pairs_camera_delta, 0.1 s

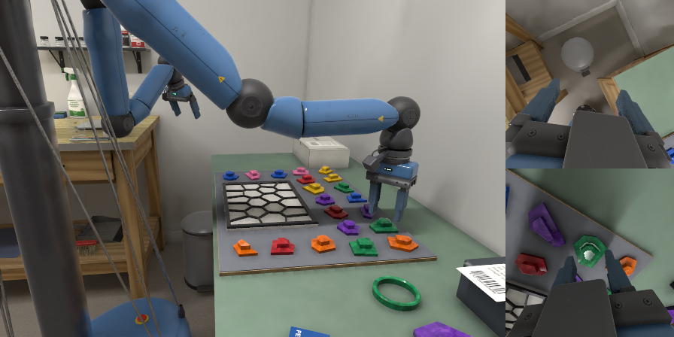R 309 99 744, -1 95 31, 74 21 -64, 48. L -274 -229 1340, 19 74 65, 87 18 -46, 94. Base. Camera 377, 1 -95 -31

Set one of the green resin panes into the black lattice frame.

R: position x=+1 y=+10 z=+3 rotation rx=+0.2 ry=-0.5 rz=-0.2 | L: position x=+0 y=+0 z=+0 | base forward=+0 left=+0 turn_left=+0.0
